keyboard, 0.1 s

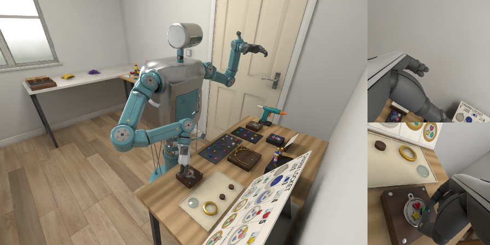R 10 601 585, 0 100 0, -15 0 -99, 1, tips 18 34 106, 19 56 108, 7 44 65. L 419 139 1077, -26 24 -94, -96 2 27, 96, tips 15 12 123, 21 -106 124, 4 -106 125. Base. Camera 636, 0 49 87, 100 0 0

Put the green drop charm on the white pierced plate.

R> f1 x1
